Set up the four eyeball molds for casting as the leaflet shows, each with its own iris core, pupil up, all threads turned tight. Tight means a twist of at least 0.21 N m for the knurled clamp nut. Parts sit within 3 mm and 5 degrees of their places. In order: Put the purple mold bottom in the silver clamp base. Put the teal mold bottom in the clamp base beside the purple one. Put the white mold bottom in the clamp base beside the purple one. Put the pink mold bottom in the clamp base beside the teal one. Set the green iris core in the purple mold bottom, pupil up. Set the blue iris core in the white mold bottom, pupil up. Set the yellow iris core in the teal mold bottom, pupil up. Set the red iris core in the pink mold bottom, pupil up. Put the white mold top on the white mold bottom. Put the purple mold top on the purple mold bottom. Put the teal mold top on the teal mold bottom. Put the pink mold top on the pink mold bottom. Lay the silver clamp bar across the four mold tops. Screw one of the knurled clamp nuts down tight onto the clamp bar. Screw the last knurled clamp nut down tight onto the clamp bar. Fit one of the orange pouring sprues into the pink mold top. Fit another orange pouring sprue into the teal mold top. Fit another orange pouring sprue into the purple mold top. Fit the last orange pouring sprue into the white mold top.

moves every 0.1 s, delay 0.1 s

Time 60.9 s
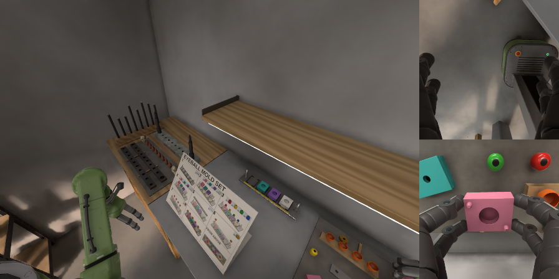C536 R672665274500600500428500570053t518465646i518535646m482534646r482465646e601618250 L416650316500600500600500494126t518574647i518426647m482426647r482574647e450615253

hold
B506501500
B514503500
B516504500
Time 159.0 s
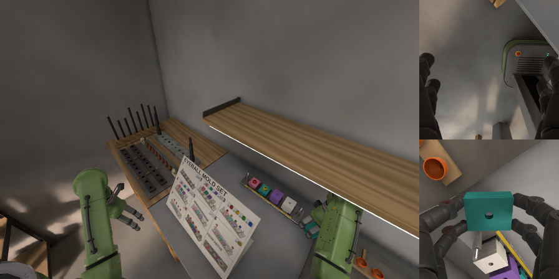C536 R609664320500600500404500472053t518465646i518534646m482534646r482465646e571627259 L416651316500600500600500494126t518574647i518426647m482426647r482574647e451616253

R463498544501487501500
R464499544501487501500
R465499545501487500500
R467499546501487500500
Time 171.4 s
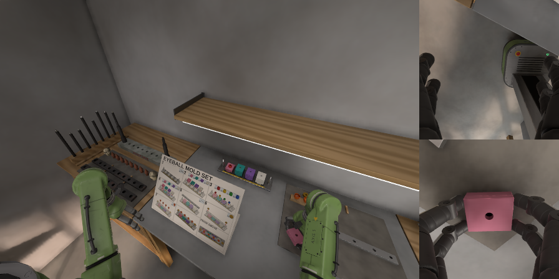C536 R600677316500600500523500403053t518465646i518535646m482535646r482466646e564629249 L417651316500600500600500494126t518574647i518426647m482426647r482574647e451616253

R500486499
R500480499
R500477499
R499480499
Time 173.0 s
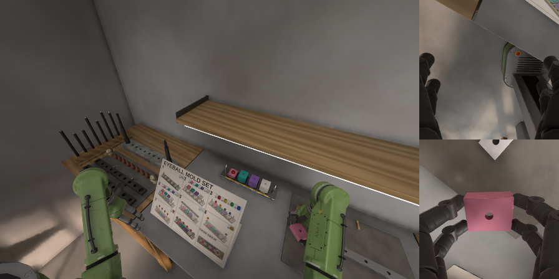C536 R600666316500600501523501403053t518465646i518535646m482535646r482465646e565624251 L417651317500600500600500494126t518574647i518426647m482426647r482574647e451616254

B550479529
R498498498500500500500 B544481525
B533486519
B519492512
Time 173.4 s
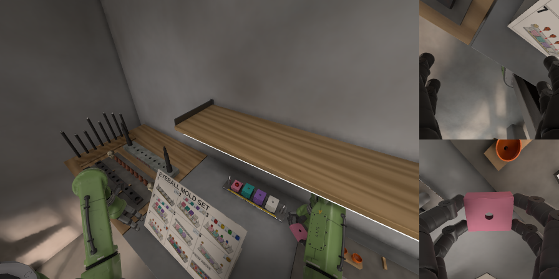C537 R600667315500600500523500403053t518465646i518535646m482535646r482465646e563623246 L416651315500600499600500494126t518574647i518426647m482426647r482574647e449616250

hold
hold
hold
hold
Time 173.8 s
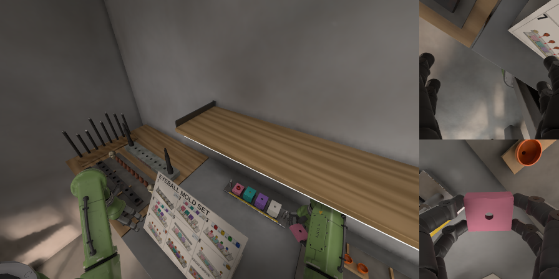C536 R600666315500600500523500403053t518465646i518535646m482535646r482465646e564623250 L416651315500600500600500494126t518574647i518426647m482426647r482574647e451616252

hold
hold
hold
hold
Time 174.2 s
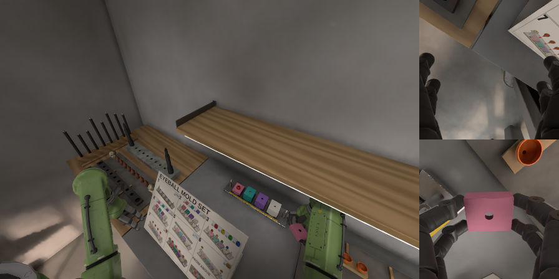C536 R600666315500600500523500403053t518465646i518535646m482535646r482465646e564623250 L416651316500600500600500493126t518574647i518426647m482426647r482574647e450616252

hold
hold
R494494502500502500500
R487491508500504500500
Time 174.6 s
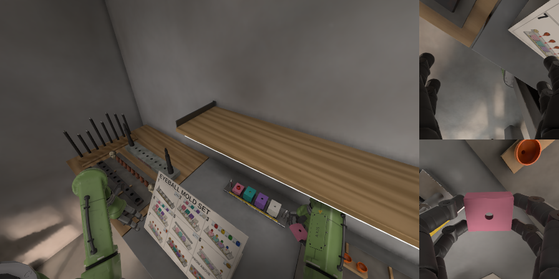C536 R600666316500600500523500403053t518465646i518535646m482535646r482465646e565623250 L417651316500600500600500494126t518574647i518426647m482426647r482574647e451616253

R474493516500509500500
R463497522500513500500
R456498526500515500500e493501512
R453499528501515500500e493499516
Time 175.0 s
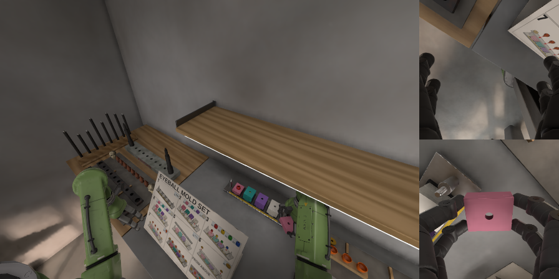C536 R588664323500600500509500400053t518465646i518535646m482535646r482465646e563623253 L417651316500600500600500494126t518574647i518426647m482426647r482574647e450616253

R453499529501516501500
R454499530501516501500
R455499533501517501500
R456500534501517501500
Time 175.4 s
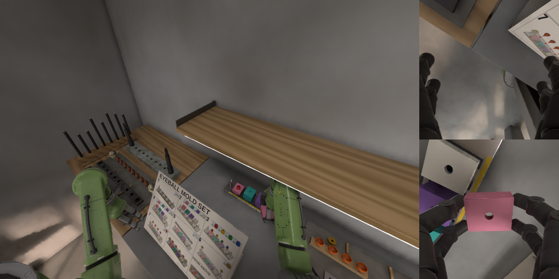C536 R569663336500600500486500401053t518465646i518535646m482535646r482465646e560623261 L417651316500600500600500494126t518574647i518426647m482426647r482574647e451616253

R458499536501516501500
R461498536501515501500
R468498534501514501500
R476499530501512501500
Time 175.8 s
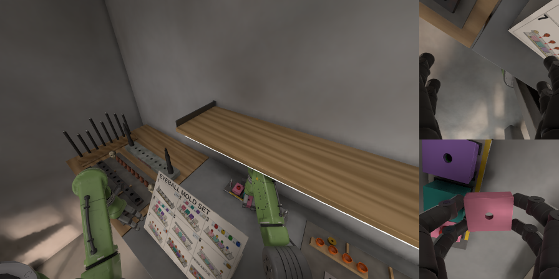C536 R551664350500600500464500407053t518465646i518535646m482535646r482465646e555623275 L417651316500600500600500494126t518574647i518426647m482426647r482574647e451616252

R484499525501509501500
R489499523501508501500
R494499523501508501500
R497499523501508500500
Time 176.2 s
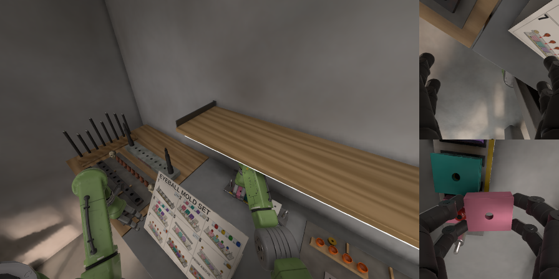C536 R544664363499600500450499413053t518465646i518535646m482535646r482465646e551619288 L417651316500600500600500494126t518574647i518426647m482426647r482574647e451616252

R502499524502507500500
R505500523502507500500
R506503518501506500500
R505507511501504501500
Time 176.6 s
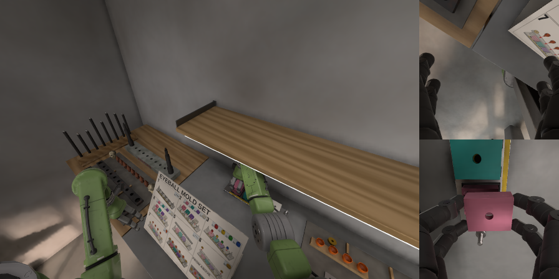C536 R545664372500600500442500419053t518465646i518535646m482535646r482465646e551615296 L417651315500600500600500494126t518574647i518426647m482426647r482574647e451616252

R504506505
R502502501
hold
hold
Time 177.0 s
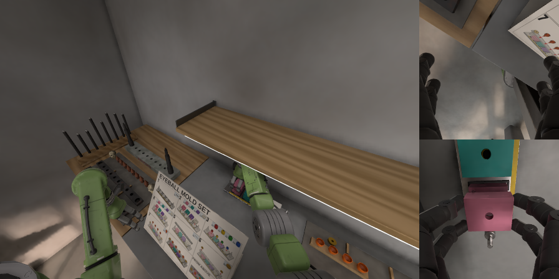C536 R545666374499600501440500420053t518465646i518535646m482535646r482465646e551615297 L417651315500600500600500494126t518574647i518426647m482426647r482574647e451616252

hold
hold
R501499499
R502498499
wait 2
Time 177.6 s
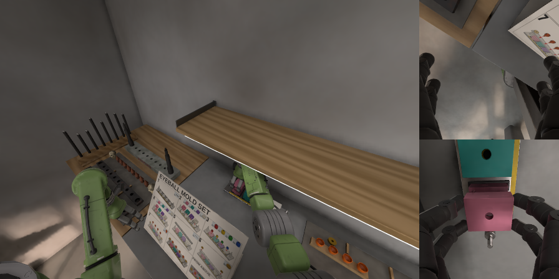C536 R546666374499600501440500420053t518465646i518535646m482535646r482465646e552615297 L417651315500600500600500494126t518574647i518426647m482426647r482574647e451616252

hold
R500503499499500499500
R500506499
R500507499
R501506498500500499500
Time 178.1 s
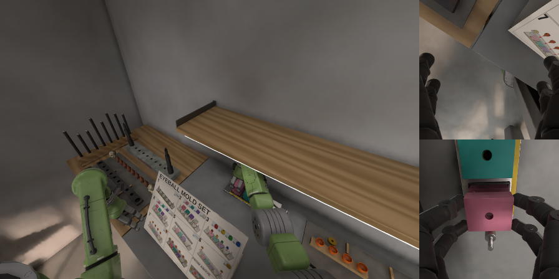C536 R546667374500600500440500420053t518465646i518535646m482535646r482465646e551615297 L417651315500600500600500494126t518574647i518426647m482426647r482574647e451616252

R501506498
R500505499
R500502499
R501500499
